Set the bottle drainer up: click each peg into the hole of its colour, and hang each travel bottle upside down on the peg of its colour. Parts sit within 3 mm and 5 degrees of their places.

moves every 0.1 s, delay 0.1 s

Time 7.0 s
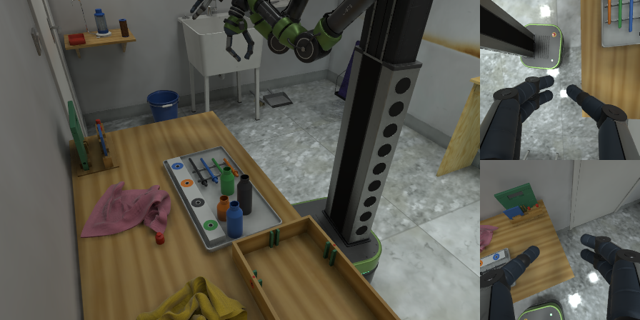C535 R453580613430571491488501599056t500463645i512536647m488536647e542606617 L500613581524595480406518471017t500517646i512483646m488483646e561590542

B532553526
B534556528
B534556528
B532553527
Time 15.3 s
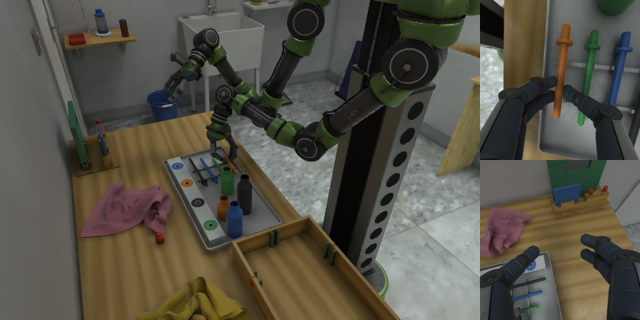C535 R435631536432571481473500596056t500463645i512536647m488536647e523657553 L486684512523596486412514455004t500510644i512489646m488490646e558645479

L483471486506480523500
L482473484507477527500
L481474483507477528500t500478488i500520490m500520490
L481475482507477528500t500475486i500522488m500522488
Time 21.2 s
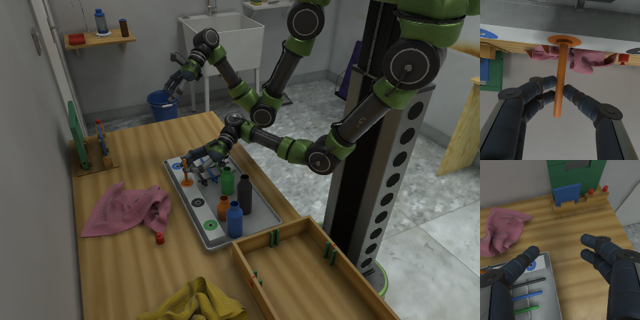C535 R435631536432571481473500596056t500463645i512536647m488536647e523657553 L454672480415532459544501410007t500512645i512488646m488489647e566652471

Lt500502499m500498499
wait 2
Lm500498500
R500501501 Lt500502501i500499500
R497504504 Lm500498500
R489514512 Lt500503501i500499500
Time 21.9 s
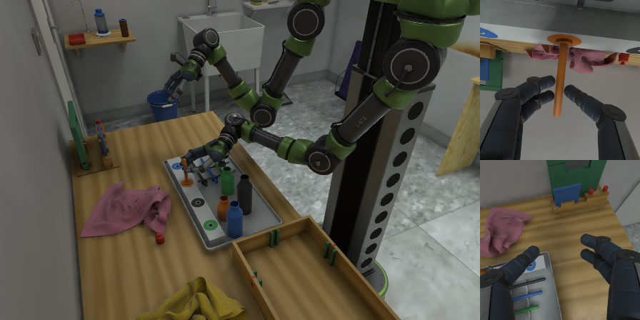C535 R435631536432571481473500596056t500463645i512536647m488536647e523657553 L454672480415532459544501410012t500514644i512485646m488485646e566652471

R477528523
R467536534
R460535542
R458522547
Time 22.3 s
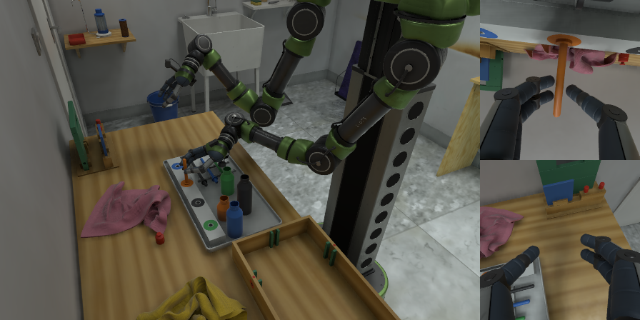C535 R427641544433571480472500596056t500463645i512536647m488536647e523657555 L454672480415532459544501410016t500517645i512484646m488484646e566652471

R459505549
R461487548 L504498501
R465472546 L510495503
R472468538 L517493506500502498500
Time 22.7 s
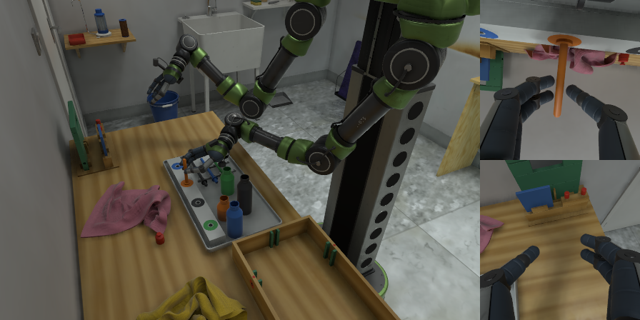C535 R412642561432571480472500596056t500463645i512536647m488536647e514652562 L455672480415532459544501410016t500517645i512484646m488484646e566652471

R482475526 L521492509498506494500
R492485513 L520493510495511488500
L515496509493515481500
L509499508491518477500
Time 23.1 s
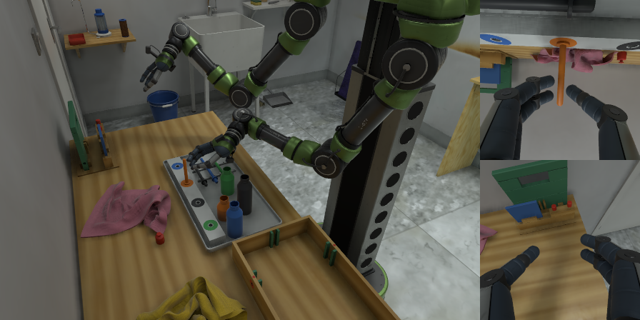C535 R406635569432571480472500596056t500463645i512536647m488536647e504645569 L461670484415538465536495407016t500517645i512484646m488484646e571655470

R501499500 L505501509491520475500
L503503510490521474500
L501503512490522474500
L500503514490522474500
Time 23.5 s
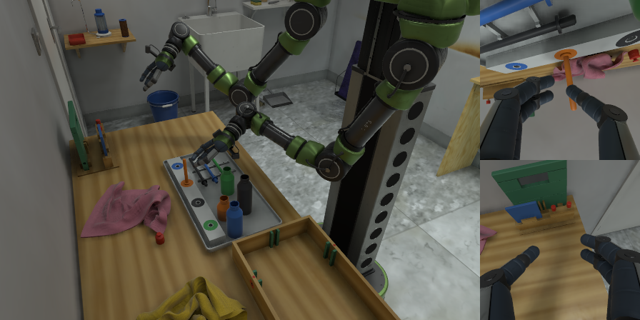C535 R405635569432571481472500596056t500463645i512536647m488536647e503645569 L462671487423560478510478403016t500517645i512484646m488484646e574656468

L498503515490522474500
L497504516490521473500
L496504517490521473500
L495504519490522473500
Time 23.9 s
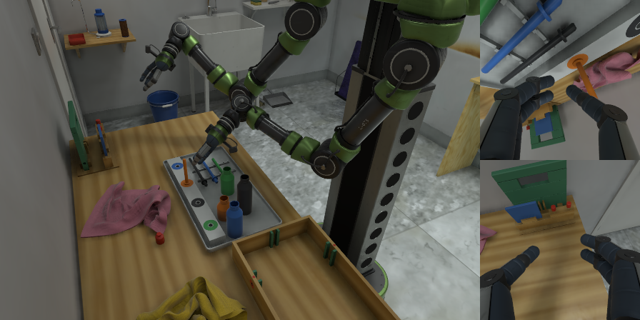C535 R405635570432571481473500596056t500463645i512536647m488536647e503645569 L462673493441580488477469408016t500517645i512484646m488484646e570654469

L494503520491522473500
L492503521490523473500
L491504522490523473500
L491504522490523472500
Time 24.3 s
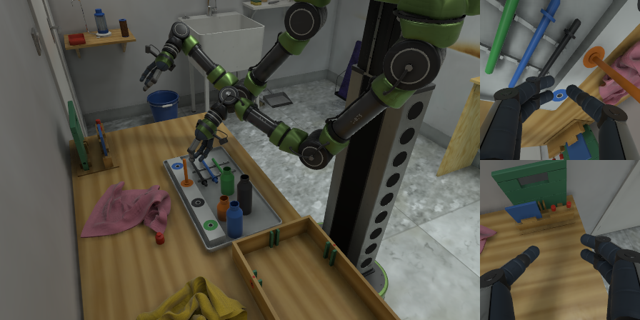C535 R405635570432571481473500596056t500463645i512536647m488536647e503645569 L459675500466594490445472422016t500517645i512484646m488484646e561649474

L491504522490522472500
L491504521491522473500
L491505519491521474500
L493504515492518478500
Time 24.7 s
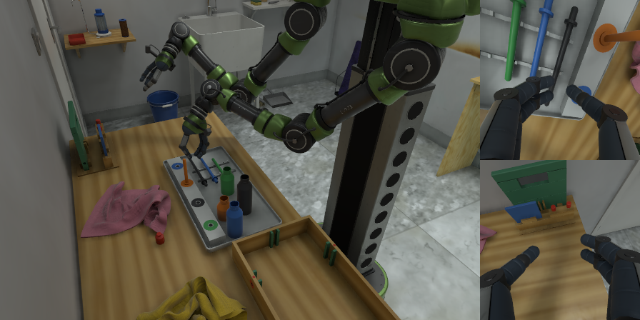C535 R405635570432571481473500596056t500463645i512536647m488536647e503645569 L456677507495599484419486442016t500517645i512484646m488484646e548638481

L496503509494514484500
L499501504497509490500
L501500501
hold
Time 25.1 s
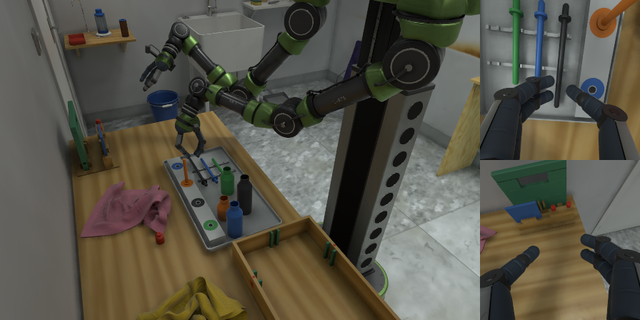C535 R405635570432571481473500596056t500463645i512536647m488536647e503645569 L455678510511597477410499456016t500517645i512484646m488484646e539627486

hold
hold
L501506500
L500513500500499501500
L501523500
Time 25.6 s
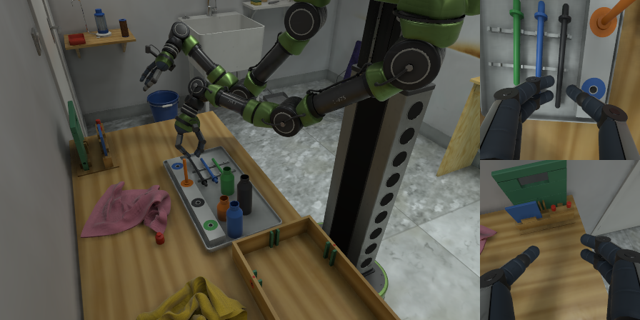C535 R405635570432571481473500596056t500463645i512536647m488536647e503645569 L455679511511597477410500457016t500517645i512484646m488484646e539627486

L501527501
L501526500
L501519500
L501510500
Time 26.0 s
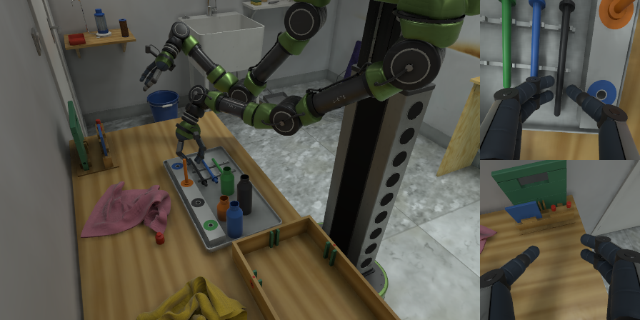C535 R405635570432571481473500596056t500463645i512536647m488536647e503645569 L455687511511597477410500456016t500517645i512484646m488484646e538626487

L502504499
L502501499500500500500m500499501
Lt500501501
L501500499t500502501
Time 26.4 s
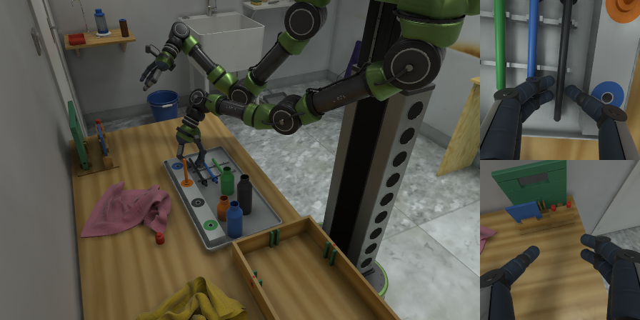C535 R406635570432571481473500596056t500463645i512536647m488536647e503645569 L455690511511597477410499456015t500516645i512484646m488484646e538626487

hold
hold
Lt500496501i500504501m500506500
Li500504500
Lt500495500i500505500m500506500
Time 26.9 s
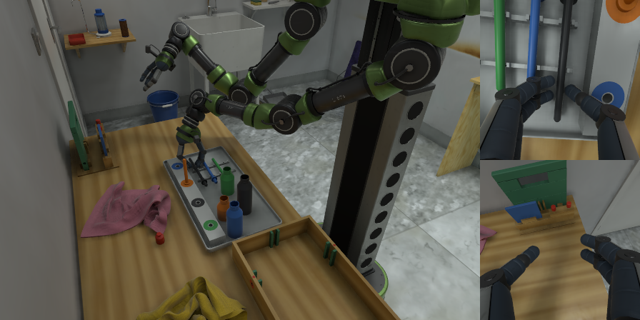C535 R405635570432571481473500596056t500463645i512536647m488536647e503645569 L455690511511597477410499456013t500515646i512485647m488485647e538625487

Lt500494499i500506499m500507499
Lt500499499i500501499m500507499
Lt500498499i500502499m500503499
Lt500486494i500511496m500512495
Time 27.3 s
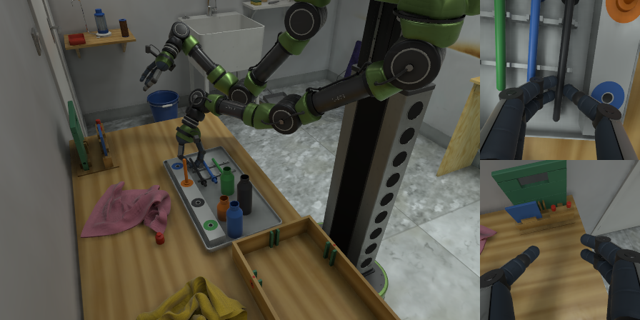C535 R405635570432571481473500596056t500463645i512536647m488536647e503645569 L455690511511597477410500456008t500513646i512488647m488488648e538625487

Lt500474486i500520491m500520490
Lt500468480i500526487m500526486
hold
L502495499t500471481m500526486
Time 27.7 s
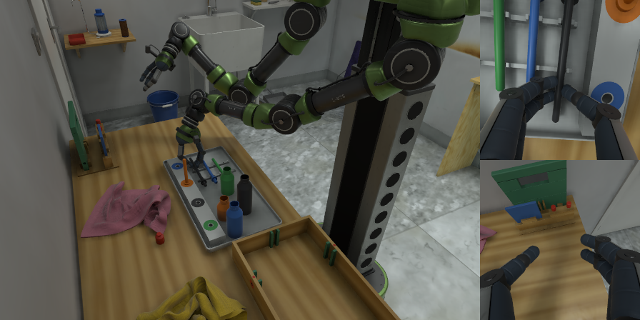C535 R405635570432571481473500596056t500463645i512536647m488536647e503645569 L455690511511597477410500456004t500509644i512489646m488489647e538625487

L502489499t500476486i500522489m500522489
L502479498503500501500t500480489i500519491m500519491
L502471496507500504500
L503465491513500506500
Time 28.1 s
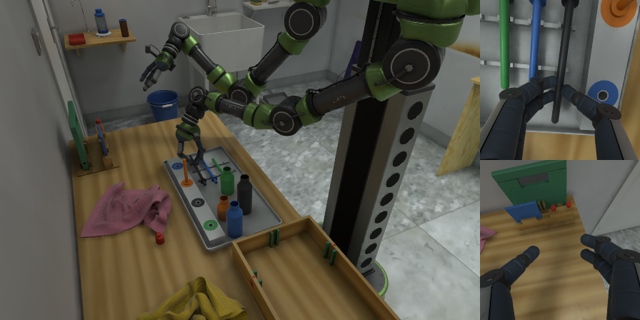C535 R405635570432571481473500596056t500463645i512536647m488536647e503645569 L455686511511597478410500456004t500510644i512489646m488489647e539626486

L505461484518500508500
L507459476522500510500t500477487i500521489m500522489
L509459469525499511500t500474485i500524488m500524488
L509459462527499513500t500471482i500526486m500526486
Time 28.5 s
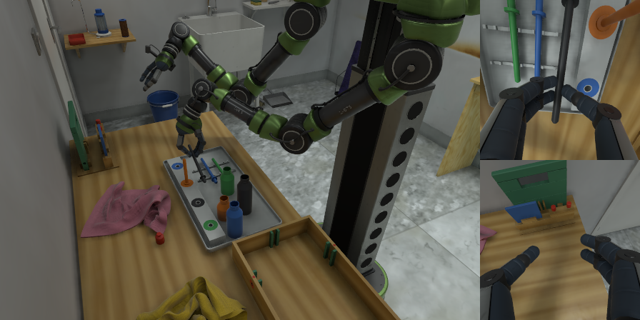C535 R405635570432571481472500596056t500463645i512536647m488536647e503645569 L455675507502600496410500456004t500510644i512489646m488489647e545637478

L510460457529500513500
L511463452530500514500
L512467449530500514500
L512471446530500514500
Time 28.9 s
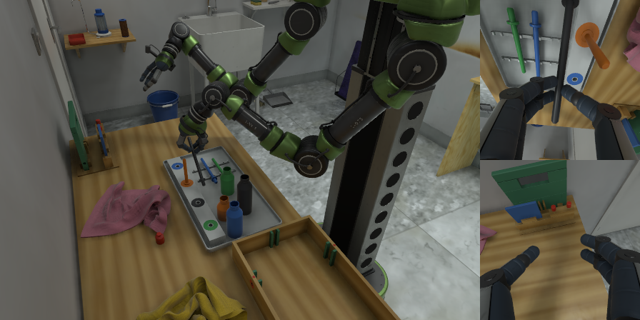C535 R405635569432571481472500596056t500463645i512536647m488536647e503645569 L458660492485593532410501456003t500509644i512489646m488489647e554648463

L512475446530500514500
L512480445530500514500
L512485446530500514500
L511490447530500514500
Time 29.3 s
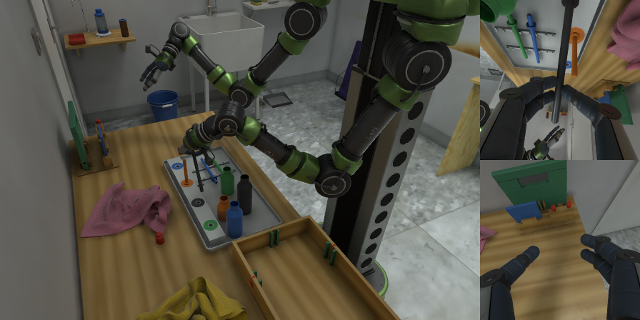C535 R405635569432571481472500596056t500463645i512536647m488536647e503645569 L462652475471573562410502456003t500509644i512489646m488489647e566656449

L511493450529500513500t500477487i500522489m500523489
L509497455528500513500t500480490i500519491m500519491
L508501462527499512500
L506505472522499510500
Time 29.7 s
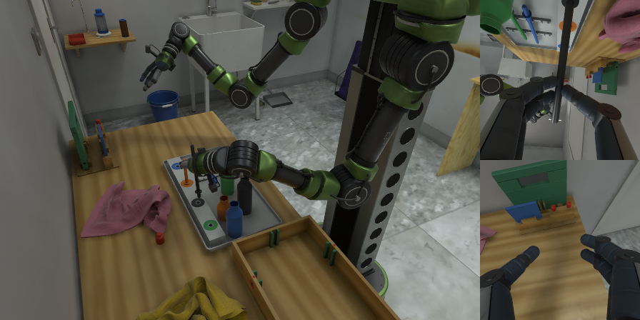C535 R405635569432571481473500596056t500463645i512536647m488536647e503645569 L465649459462544582410502457004t500510644i512489646m488489647e577659442

L504509484514499506500
L502508494
hold
L501502500500500501500
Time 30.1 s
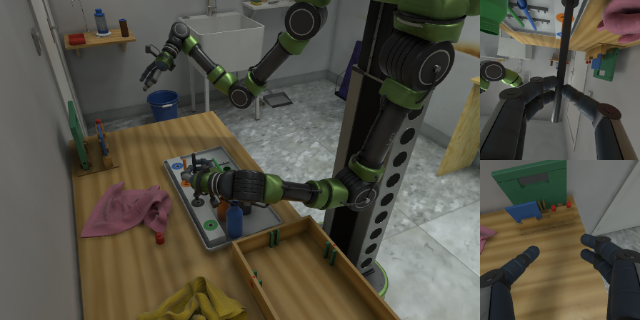C535 R405635569432571481473500596056t500463645i512536647m488536647e503645569 L466651453458527587410503456004t500510644i512489646m488489647e583660441

hold
hold
hold
L502499500499500498500
L501499500498500497500
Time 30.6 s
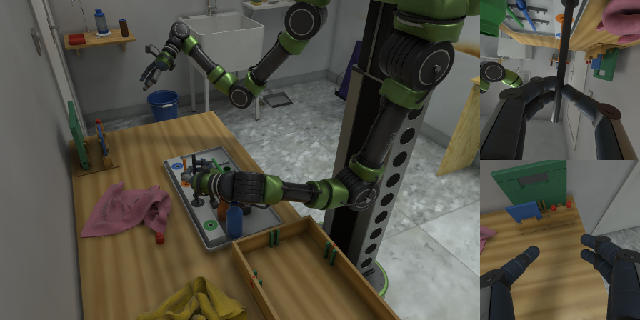C535 R405635570432571481473500596056t500463645i512536647m488536647e503645569 L465652453458527587410502456004t500510644i512489646m488489647e583661441

L501500501
L501502500
L502503500
L502504500
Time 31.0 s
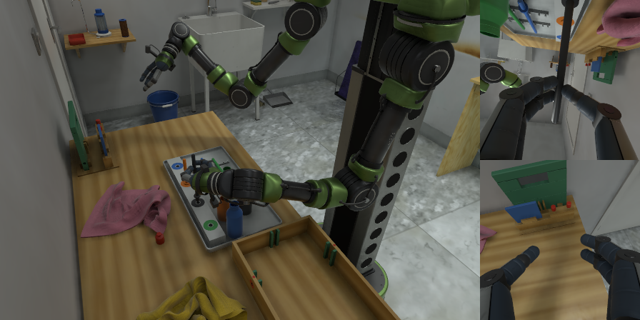C535 R405635570432571481473500596056t500463645i512536647m488536647e503645569 L465652454459530586410504456004t500510644i512489646m488489647e582660440

L502505500
L501508500
L501511499
L501514499
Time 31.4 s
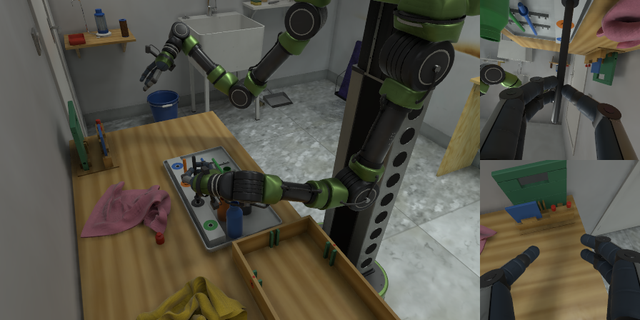C535 R405635570432571481473500596056t500463645i512536647m488536647e503645569 L466654454459530586410504456004t500510644i512489646m488489647e583661441

L501513499
L501512500
L501510500t500480490i500520490m500520490
L502508500
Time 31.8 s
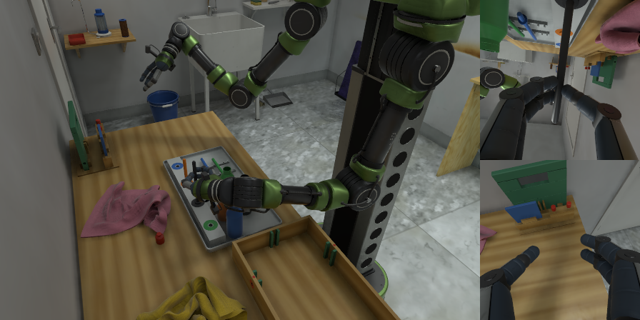C535 R405635570432571481473500596056t500463645i512536647m488536647e503645569 L465659454459530586410504456004t500510644i512489646m488489647e584661441

Lt500478489i500522489m500522489
Lt500475486i500525487m500524487
Lt500472483i500527485m500527485
hold
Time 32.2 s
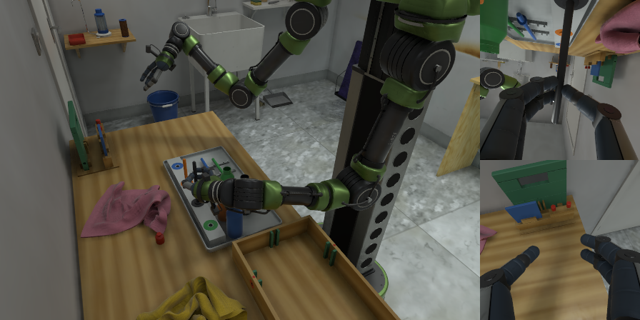C535 R406635570432571481473500596056t500463645i512536647m488536647e503645569 L466659454459529586410503456004t500510644i512489646m488489647e584661441

Lt500472484m500526486
hold
L502508500
L502510500
hold
Lt500471481i500525487
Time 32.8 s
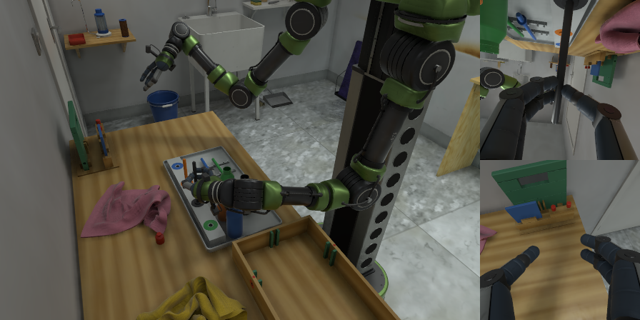C535 R406635570432571481473500596056t500463645i512536647m488536647e503645569 L465659454459528586410503456003t500510644i512489646m488489647e584661441

L501510500
hold
hold
L502510500
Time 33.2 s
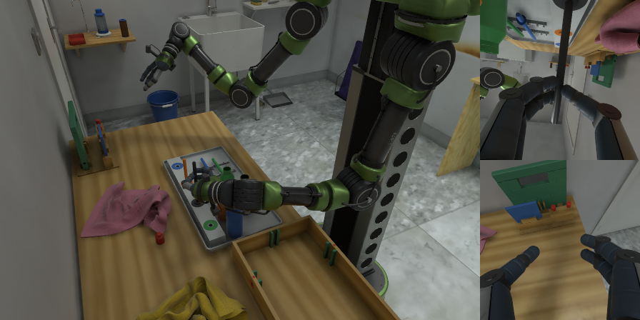C535 R406635570432571481473500596056t500463645i512536647m488536647e503645569 L465659454459528586410503456003t500509644i512489646m488489647e584661441

hold
L502511500
L502513501
hold
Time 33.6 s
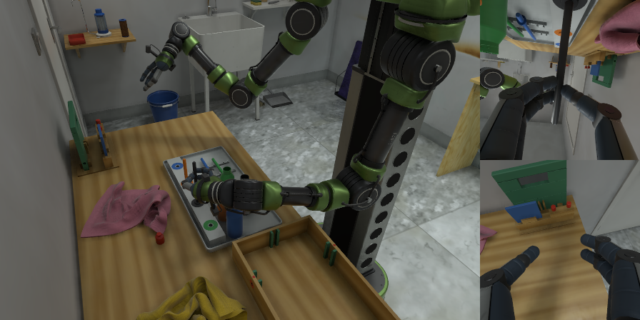C535 R406635570432571481473500596056t500463645i512536647m488536647e503645569 L465659453459528586410503456003t500509644i512489646m488489647e584661441

hold
hold
L502508500
L502505500
L502501500
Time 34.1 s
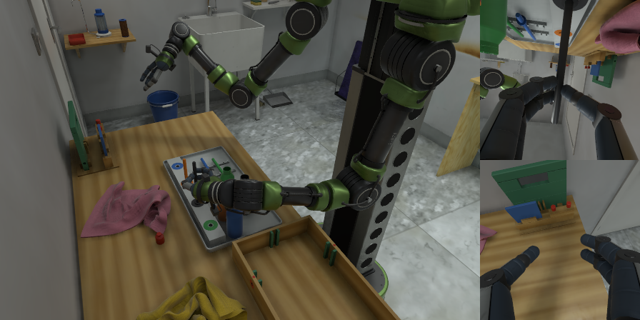C535 R406635570432571481473500596056t500463645i512536647m488536647e503645569 L465660454458528586410503456003t500509644i512489646m488489647e584661441

L502499500
L502497500
L502497500
hold
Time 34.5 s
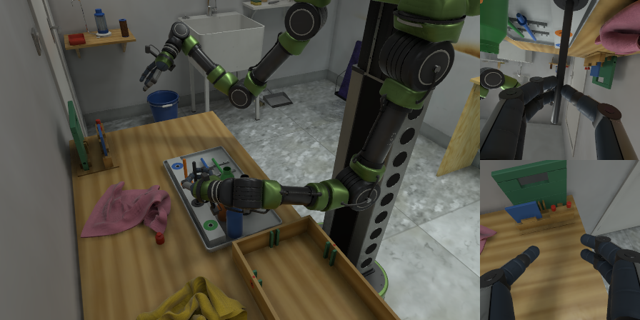C535 R405635569432571481473500596056t500463645i512536647m488536647e503645569 L465659454459530586410504456003t500509644i512489646m488489647e584661441

L502497500t500476486i500521490m500522489
Lt500477487m500521490
Lt500474484i500523489m500524488
Lt500471482i500525487m500526486
hold
Lt500484492i500513494m500514494
Lt500501500i500501500m500501500
Lt500502500i500499500m500499500
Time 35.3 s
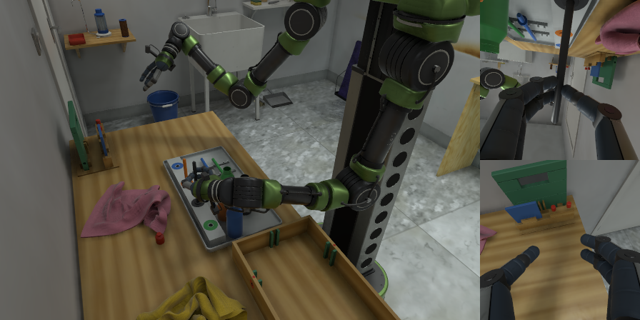C535 R405635569432571481473500596056t500463645i512536647m488536647e503645569 L465659454459530586410504456004t500510644i512488646m488488647e584661441

Lt500502500i500497500m500497500
Lt500502500i500497500m500497500
hold
Lm500498500
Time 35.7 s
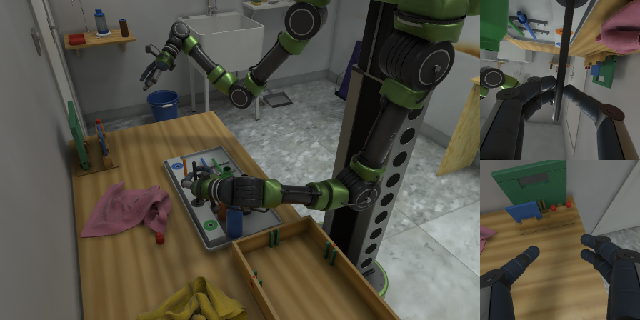C535 R405635570432571481473500596056t500463645i512536647m488536647e503645569 L466658454459530586410504456011t500514644i512485647m488485647e584661441

hold
L503499496t500501500i500499500
L506496489t500502501
L511492481498500499500t500503501
L516487474495500498500
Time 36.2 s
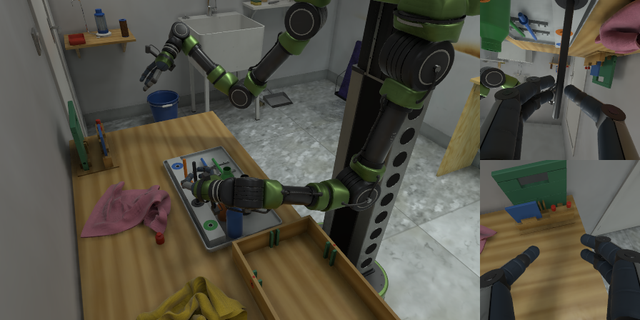C535 R405635570432571481473500596056t500463645i512536647m488536647e503645569 L466658453459530586410504456013t500515645i512484647m488484647e584661441

L520481477490501496500
L523475487483501493500t500501500
L523471504477501490500
L521471521473501488500
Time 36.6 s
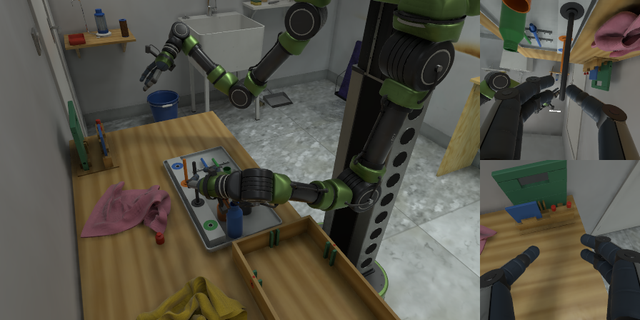C535 R405635569432571481473500596056t500463645i512536647m488536647e503645569 L473652446462543582410503456016t500517645i512484647m488484647e584661439

L518475535471501487500
L514482545470501487500
L509489551470501487500
L505497555470501486500
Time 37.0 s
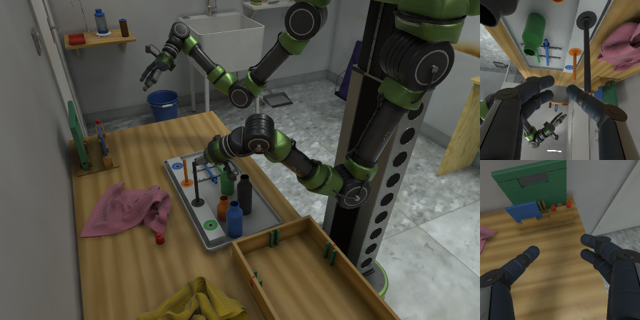C535 R405635570432571481473500596056t500463645i512536647m488536647e503645569 L478646455470570565410502456016t500517645i512484647m488484647e577659442

L500506558470501486500
L497515560470501487500
L493524561470501487500
L490532561470501487500
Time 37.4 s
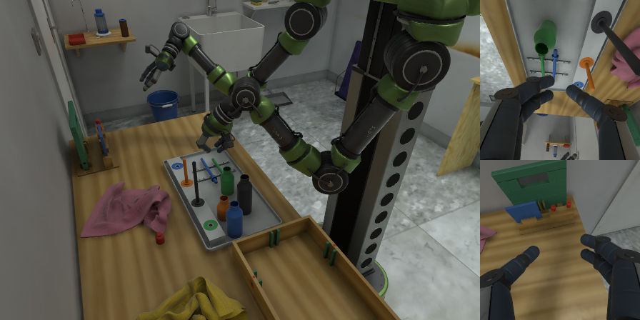C535 R405635570432571481473500596056t500463645i512536647m488536647e503645569 L478648476486593533410501457016t500517645i512484647m488484647e566655452

L487539558471501488500
L485545554472501489500
L485549546475501490500
L486550538477501490500
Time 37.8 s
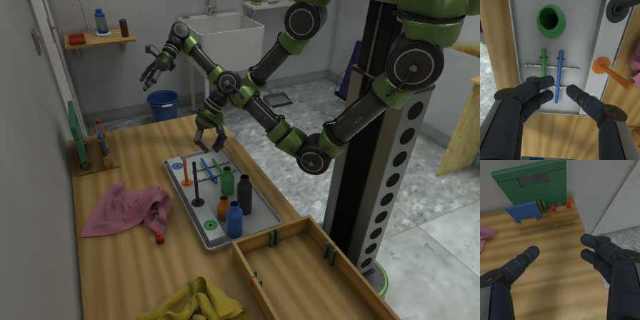C535 R405635570432571481473500596056t500463645i512536647m488536647e503645569 L473662495501600499409500458016t500517645i512484647m488484647e558649468

L490545526481501492500
L494534515487501495500
L499521506492500497500
L501510502
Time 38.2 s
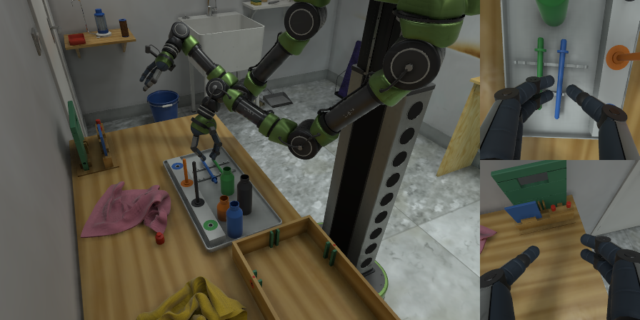C535 R405635570432571481473500596056t500463645i512536647m488536647e503645569 L470676503510597478409500459016t500517645i512484647m488484647e552643478

L501503500499500500500
hold
hold
hold
L501506499
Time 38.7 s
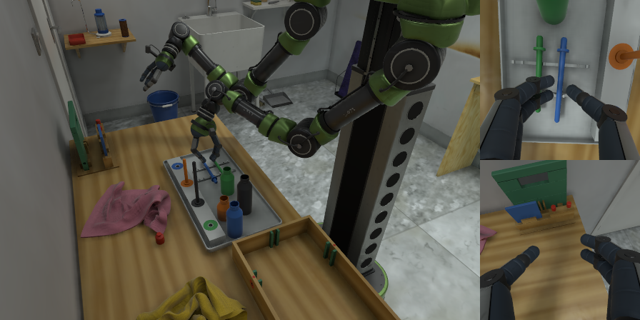C535 R405635569432571481473500596056t500463645i512536647m488536647e503645569 L470678504511597476409500459016t500517645i512484647m488484647e552642479

L501513498
L501524497
L501528497
L501527498
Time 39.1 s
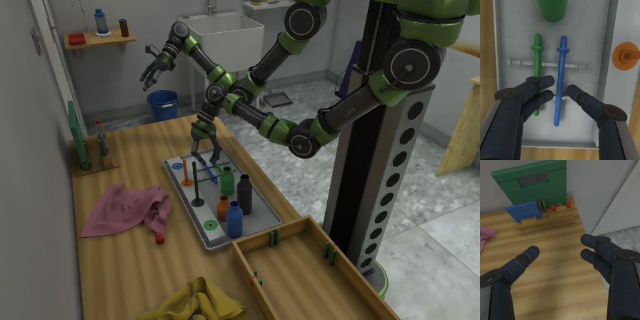C535 R405635570432571481473500596056t500463645i512536647m488536647e503645569 L470682503511597476409500459016t500517645i512484647m488484647e552642479

L501520499
hold
L501504500
hold
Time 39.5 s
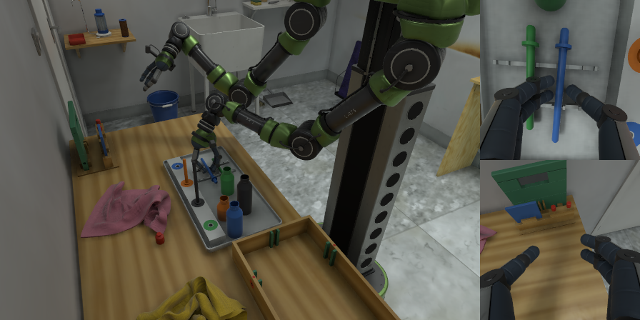C535 R405635570432571481473500596056t500463645i512536647m488536647e503645569 L470690503511597476409500459016t500517645i512484647m488484647e553643478

hold
Lt500496500i500504500m500505500
Li500505500m500506500
Lt500496500i500505500
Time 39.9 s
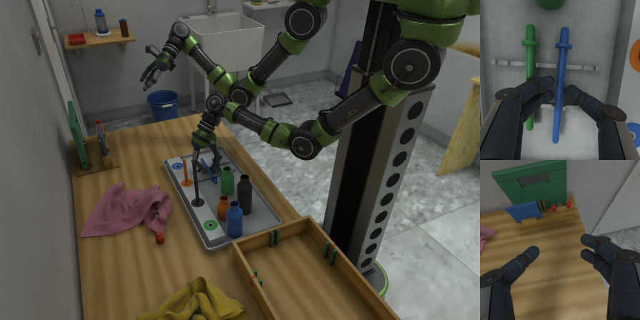C535 R405635569432571481473500596056t500463645i512536647m488536647e503645569 L470690503511597477409500459013t500515645i512486647m488485647e553643478

Lt500495500i500505500m500507499
Lt500501500i500506500m500508499
Lt500501500i500501499m500507499
Lt500493497i500506497m500506497
